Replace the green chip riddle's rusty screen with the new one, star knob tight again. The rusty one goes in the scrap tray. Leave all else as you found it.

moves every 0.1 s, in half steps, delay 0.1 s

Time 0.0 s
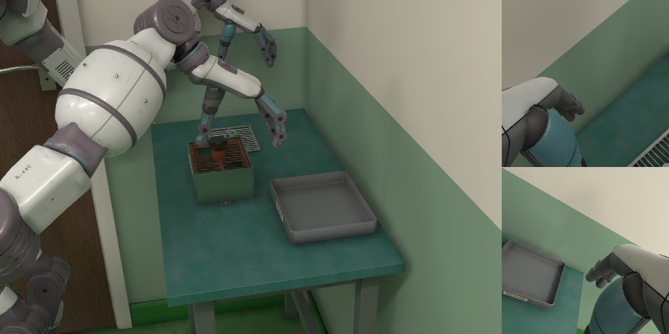C529 R486633515500600500600500498119t521486652i530630654m506630655e400627429 L487648670500600501400500502119t521513652i530370654m506370654e393682659

hold
B499498501
B497493505
B494487510
B490480515
B487474518
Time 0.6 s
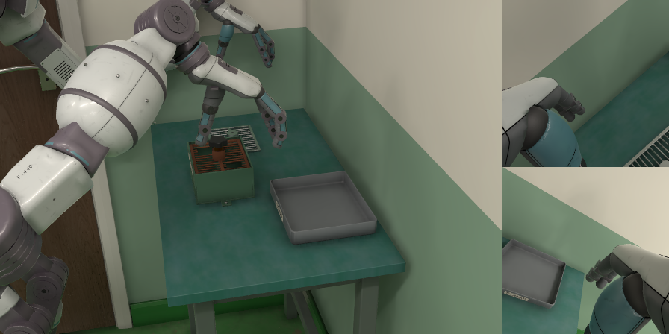C529 R486633516500600500600500500119t521486652i530630654m506630655e401627427 L485649670500600500400500501119t521513652i530370654m506370654e391682658

B485468522
B484465524
B484463526
B483463527
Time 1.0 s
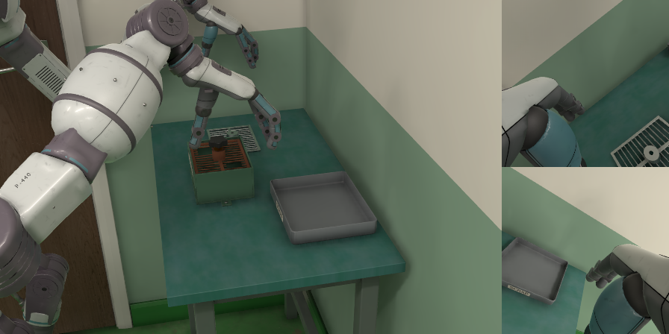C529 R483633513500600500600500505119t521486652i530630654m506630655e403627420 L472648667500600501400500495119t521513652i530370654m506370654e380682650

B483463527
B484465525
B486468522
B488473519
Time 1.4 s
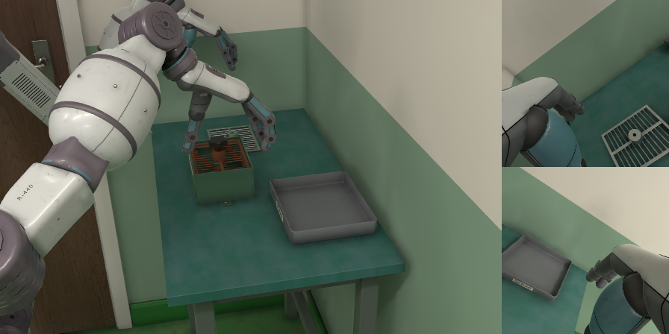C529 R480633510500600500599500513119t521486652i530630654m506630655e408627412 L458648663500600501401500488119t521513652i530370654m506370654e367682639

B490479515
B493486511
B496493506
hold
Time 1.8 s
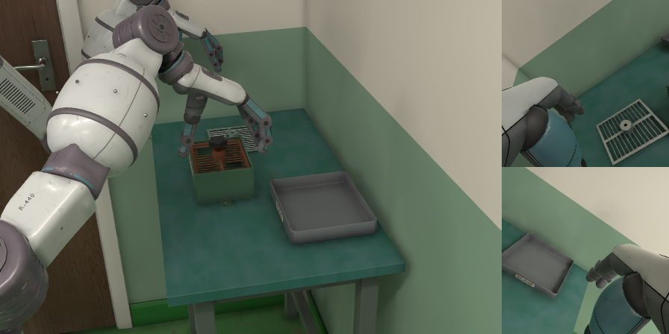C529 R479633507500600501598500517119t521486652i530630654m506630655e410627407 L450648659500600501401500483119t521513652i530370654m506370654e359682632

hold
hold
hold
hold
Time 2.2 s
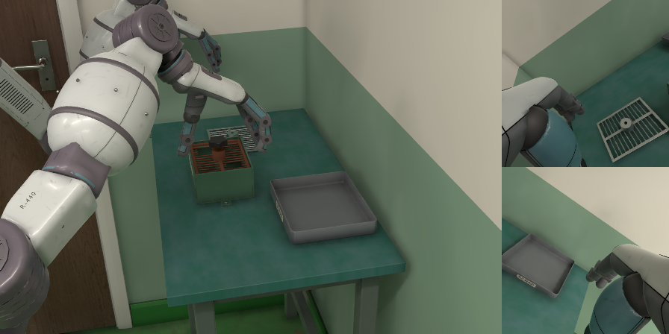C529 R479633508500600500598500518119t521486652i530630654m506630655e411627407 L449648660500600501401500483119t521513652i530370654m506370654e359682631

hold
hold
hold
R498502518500506500500t500502501i500498501m500498500
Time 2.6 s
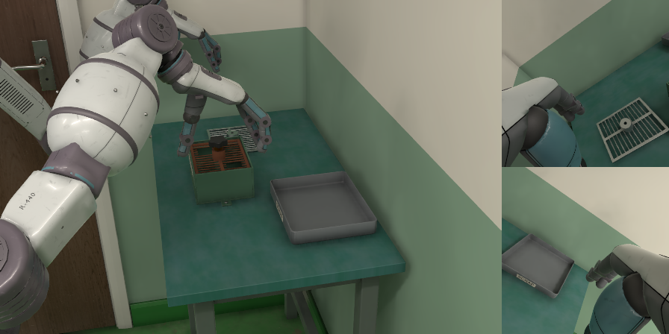C529 R478633508500600500598500518119t521486652i530630654m506630655e411627407 L449648660500600501401500483119t521513652i530370654m506370654e359682631

R495504536500512500500t500505501i500495501m500494500
R491508570500520500500t500508501i500492501m500491500e551506564
R490510594500526500500t500510501i500490500m500490500e570478575
R488510612500532500500t500511500i500490500m500489500e584454587
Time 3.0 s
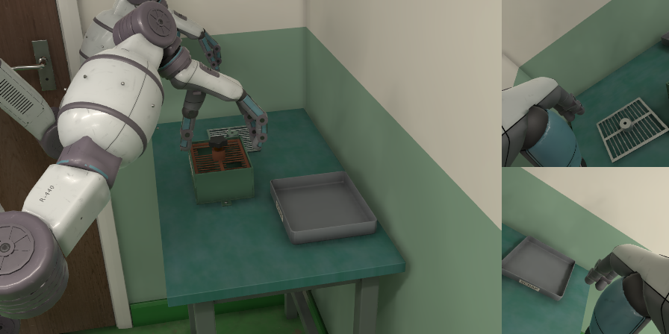C529 R477635520500600501600500505106t522495653i530621655m506622654e420628417 L449648660500600501401500483119t521513652i530370654m506370654e359682631

R487510615498534501500t500511500i500490500m500489500e587440595
R485512615500534500500t500511500i500490500m500489500e584436605
R485514615500534500500t500511500i500489500m500489500e579434613
R487512615500534500500t500511500i500489500m500489500e571430620
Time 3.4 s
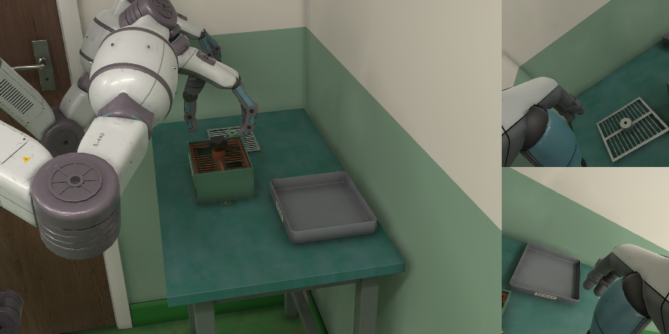C529 R474638543500600501598501481079t522508653i530608655m506608654e437615438 L449648660500600501401500483119t521513652i530370654m506370654e359682631

R488510617500534500500t500506500i500497500m500498500e560426627
R485514615500534500500t500498500m500499500e551420630
R485516615500534500500t500499500i500498500m500498500e544414633
R486524613500534500500t500501500i500499500m500499500e532422636
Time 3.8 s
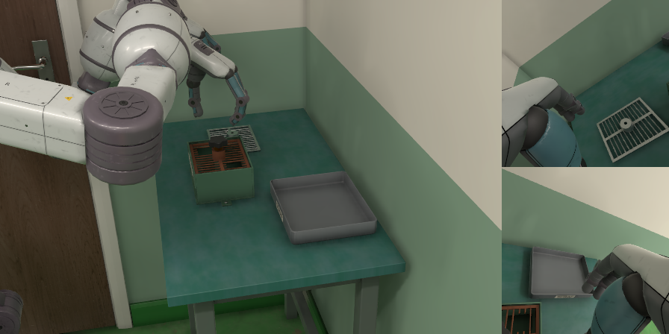C529 R472641566500600500590500457071t521512653i530604655m506604655e448599464 L449648660500600501401500483119t521513652i530370654m506370654e359682631

R487530608500532500500t500513499i500492499m500496499e520434634
R488542591500530500500t500501500i500499500m500499500e509448617
R491550570500524500500t500501500i500499500e502460592
R495544541502514499500m500500501e499466556
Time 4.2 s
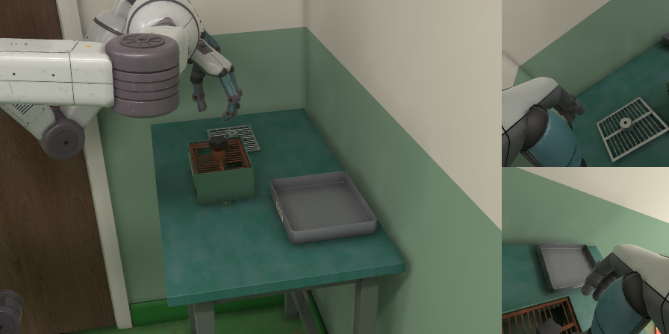C529 R470647584500600499580500441061t522518653i530599654m506601654e451590484 L449649660500600501401500483119t521513652i530370654m506370654e359682631

R497534519t500499500m500499500e499468526
R499520503e500480506
hold
hold
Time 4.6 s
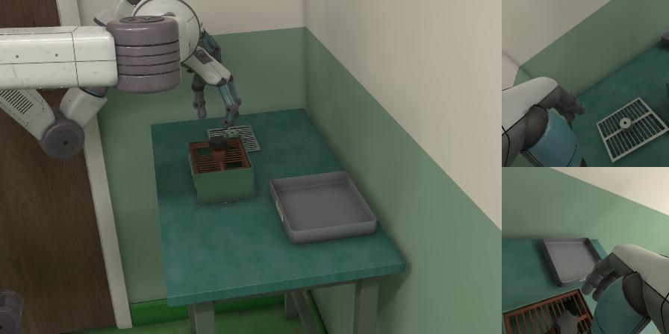C529 R470653588500600500578500438064t521516653i530600655m506600654e451584492 L449648660500600501401500483119t521513652i530370654m506370654e359682631

hold
R502516499500522500500e498490522
R502530499500546500500e496478545
R503540501498566501500e493470563
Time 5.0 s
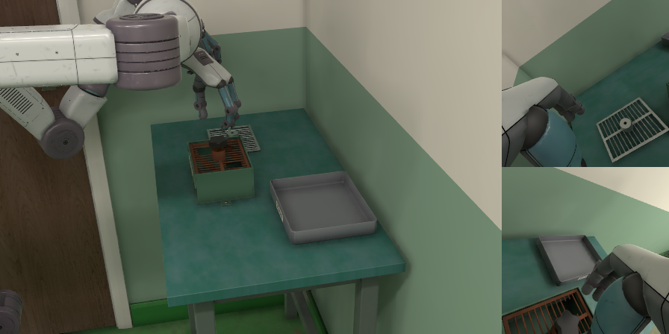C529 R470656587500600500568500427064t521516653i530600655m506600654e451582496 L449648660500600501401500483119t521513652i530370654m506370654e359682631

R503544503499574503500e489468571
R503546501498576501500e486468574
R502544499500574500500e485470566
R500540500500558500500e487484550
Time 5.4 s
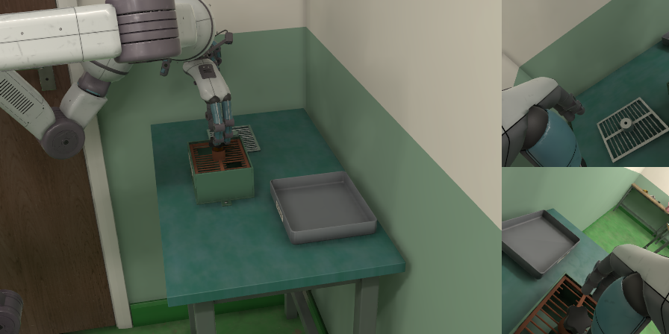C529 R470666588500600500522500403064t521516653i530600655m506600654e448576510 L449648660500600501401500483119t521513652i530370654m506370654e359682631

R502528499500540500500e493500531
R500520500500520500500
hold
hold
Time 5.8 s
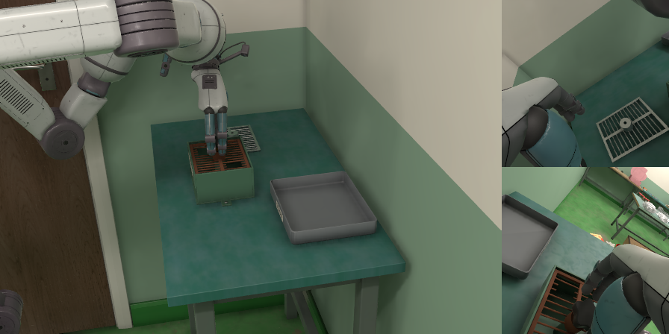C529 R471670588500600500503500400064t521516653i530600655m506600654e447576513 L449648660500600501401500483119t521513652i530370654m506370654e359682631

hold
hold
R500500500500498500500t500504500i500496500m500497500
R500500500500494500500t500505500i500495500m500495500
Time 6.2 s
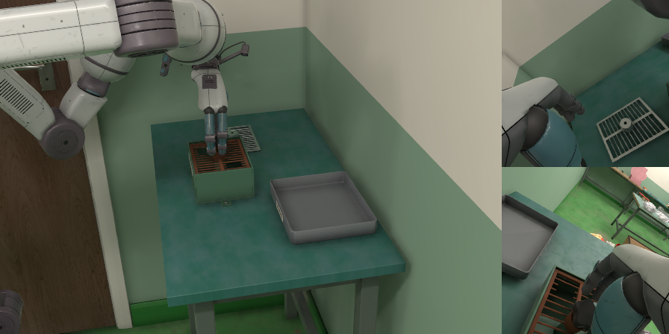C529 R471670588500600500504500400064t521516653i530600655m506600654e447576513 L449648660500600501401500483119t521513652i530370654m506370654e359682631

R500498500500492500500t500505500i500495500m500495500
R499498498500492500500t500504500i500495500m500495500
R500498500500492500500t500504500i500495500m500495500
R500500500500492500500t500504500i500495500m500495500
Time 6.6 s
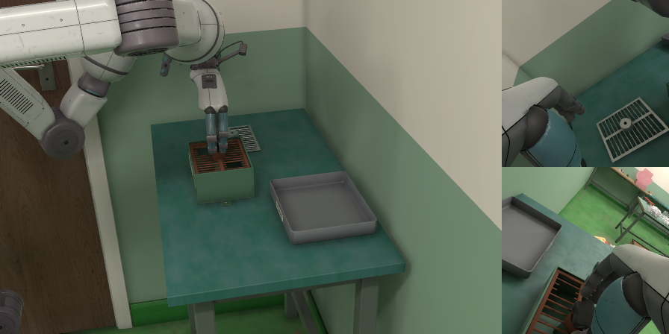C529 R471669587500600500510500400051t522522653i530592655m506593654e447575513 L449648660500600501401500483119t521513652i530370654m506370654e359682631

R500500500501492502500t500504500i500495500m500495500
R500500500500494500500t500504500i500495500m500495500
R500500500500494500500t500504500i500495500m500495500
R499500503500492500500t500504500i500495500m500495500
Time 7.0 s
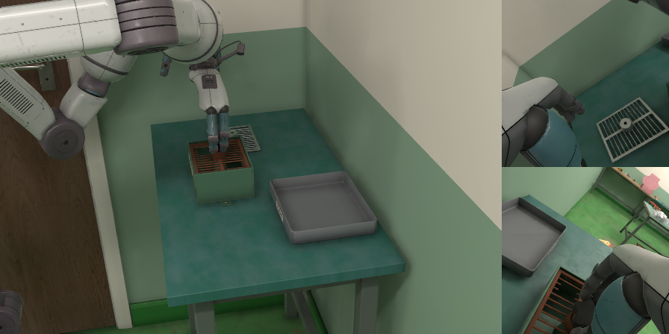C529 R471669587500600500514500401042t522525653i530587655m506588654e448575512 L449648660500600501401500483119t521513652i530370654m506370654e359682631

R500500500500492500500t499500500i500495500m500495500
R500500500500492500500i500499500m500495500
R500500500500488500500m500495500
R499500503500480500500t500503500i500497500m499500500
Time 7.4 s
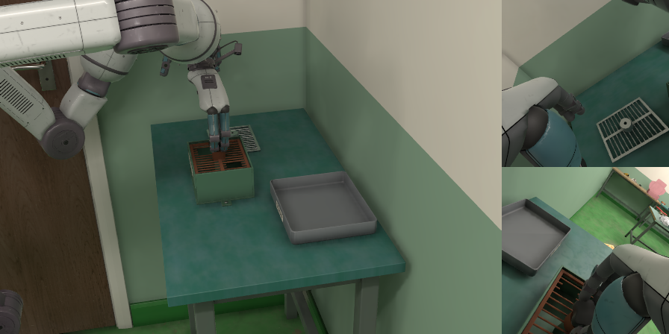C529 R471669587500600500521500402038t521526654i530585655m506582655e448574512 L449648660500600501401500483119t521513652i530370654m506370654e359682631

R499500503500464500500t501513498i500491498m500498499
R501500502500446500500t501520496i500486497m500495498
R501500502500428500500t501521495i500484495m501493497
R501498502502418499500t502522494i499483495m501492497
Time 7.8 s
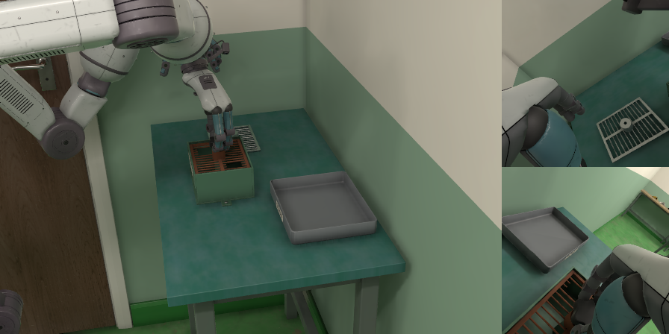C529 R470670588500600500547500412034t521529653i530584655m505582654e448571510 L449648660500600501401500483119t521513652i530370654m506370654e359682631

R499498503502414499500t502525493i499482494m501491496
R499498503502420499500t503528492i499480494m501490497
R499498503500448500500
hold
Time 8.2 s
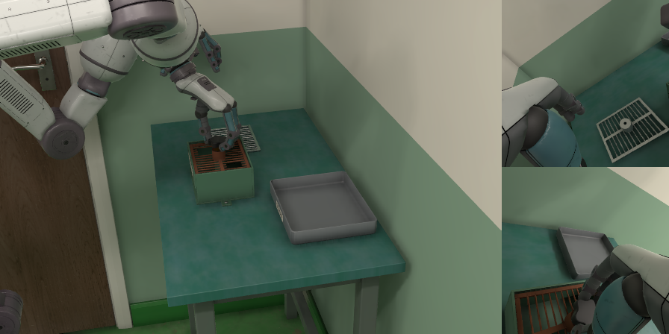C529 R470670588500600500587500451033t521529653i530583655m506582654e449564501 L449648660500600501401500483119t521513652i530370654m506370654e359682631

hold
R498498501502500499500
hold
hold
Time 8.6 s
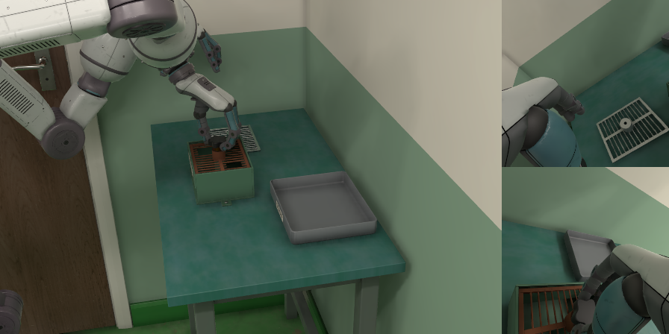C529 R470670588500600500589500455032t521530653i530583655m506582655e449562499 L449648660500600501401500483119t521513652i530370654m506370654e359682631

R501498502t501514497i499490497m500495498
R503496503t499500500i500499500m500499500
R507496502t500499500i500501500m500501500
R508498499
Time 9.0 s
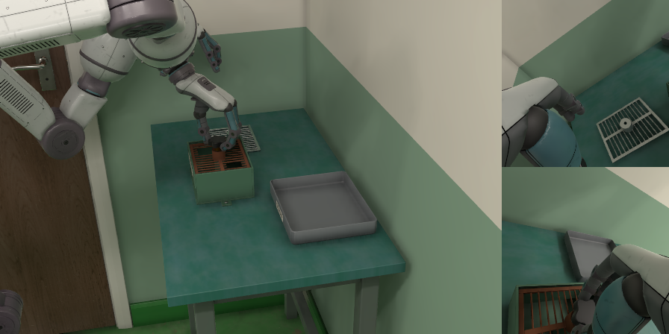C529 R471669588500600500589500455035t521528653i530584655m505583655e449562499 L449648660500600501401500483119t521513652i530370654m506370654e359682631

R507498497t501501500i500501500m500501500
R505500496500504500500t501501500i500502500m500501500e499494498
R500500485500518500500t501498500i500506500m500506500e499496503
R496500474500536500500t501495499i500509500m500510500
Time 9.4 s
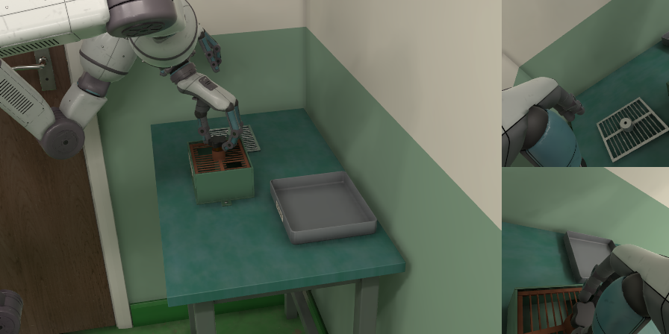C529 R471669588500600500589500454040t520524654i530585655m505584655e449562498 L449648660500600501401500483119t521513652i530370654m506370654e359682631

R492500458500546500500t501496499i500507500
R497500448498546501500t500498499
R514500443498546501500
R534500450498546501500t500503500
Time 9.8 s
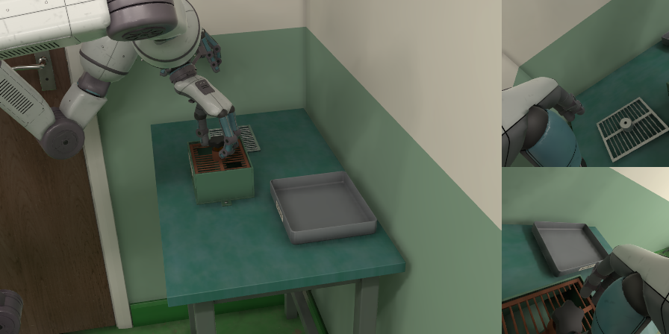C529 R470669579500600500571500430056t522516653i530593655m505593655e449563497 L449648660500600501401500483119t521513652i530370654m506370654e359682631

R548500475500546500500t501506500
R552500506500546500500t506508501
R537502539500548500500t512506501
R511504562498548501500t514498502
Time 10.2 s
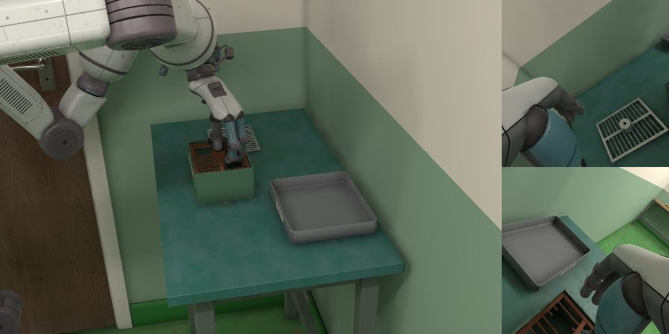C529 R478668574500600501546501411044t514529652i530593655m505593655e450567496 L449648659500600501401500483119t521513652i530370654m506370654e359682631

R469506564498546501500t510491502
R437502546498546501500t504488502
R421498512499546498500t499489501
R424498481500544500500t495492500e503510490
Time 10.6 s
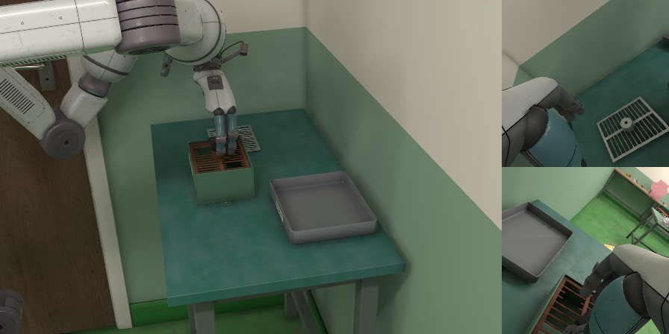C529 R470669585500600500511500401054t530519654i530593655m505593655e448575509 L449649661500600501401500483119t521513652i530370654m506370654e359682632

R447500452500544500500t494497500
R477500440499546503500t493502500
R512502444499546503500t495507500
R539502461499546503500t501511500
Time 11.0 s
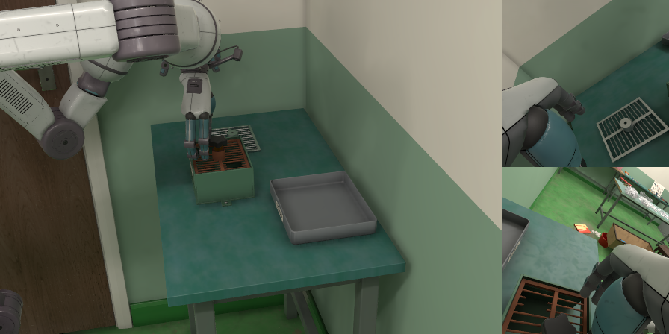C529 R463669576500600501481501402061t512512653i530593655m505593655e450576501 L449648660500600501401500483119t521513652i530370654m506370654e359682631

R555502491498548501500t510511500
R558502522498550501500t514505501
R536506554498550501500t514493502
R501510575498548501500t510485503
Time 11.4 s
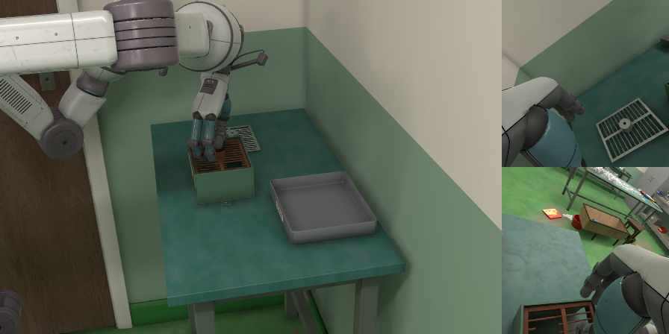C529 R471668575500600500455501411038t521535651i530593655m505593655e450579501 L449648659500600501401500483119t521513652i530370654m506370654e359682631

R459506572500546500500t504484502
R434500552502544499500t498487501
R426496514502544499500t496494500
R435498482500544500500t495501500e511502446
